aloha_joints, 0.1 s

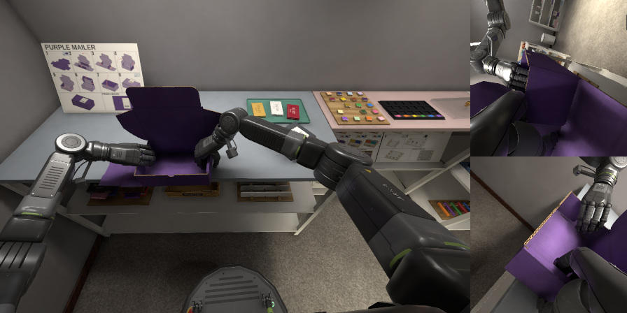R joints 70 13 -74 70 85 -63 -43, 509 54 799, 3 -5 -100, -3 100 -5, 19, tips 14 29 124, 21 64 125, 4 63 125, -13 61 121, -27 62 109. L joints 38 41 -20 69 99 -80 -119, 546 287 800, 51 -31 -81, 31 94 -16, 0, tips 17 -44 123, 21 -56 126, 4 -55 125, -12 -54 121, -29 -53 110. Torso joints 255. Base. Head -5 47. Camera 107 -5 1339, 63 -6 -77, -8 -100 1
[0.668, 0.707, -0.347, 1.212, 1.733, -1.395, -2.078, 0.00, 0.017, -0.044, 0.123, 0.021, -0.056, 0.126, 0.004, -0.055, 0.125, -0.012, -0.054, 0.121, -0.029, -0.053, 0.110, 1.217, 0.220, -1.295, 1.228, 1.487, -1.106, -0.745, 0.20, 0.014, 0.029, 0.124, 0.021, 0.064, 0.125, 0.004, 0.063, 0.125, -0.013, 0.061, 0.121, -0.027, 0.062, 0.109, 0.255, 0.000, 0.000, 0.000, -0.082, 0.813]

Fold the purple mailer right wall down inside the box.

[0.662, 0.704, -0.344, 1.205, 1.735, -1.391, -2.090, 0.00, 0.017, -0.063, 0.114, 0.020, -0.040, 0.120, 0.004, -0.048, 0.122, -0.012, -0.052, 0.120, -0.027, -0.051, 0.109, 1.228, 0.223, -1.292, 1.241, 1.487, -1.118, -0.733, 0.22, 0.014, 0.029, 0.125, 0.021, 0.066, 0.125, 0.004, 0.064, 0.125, -0.013, 0.062, 0.121, -0.027, 0.063, 0.109, 0.255, 0.000, 0.000, 0.000, -0.082, 0.813]
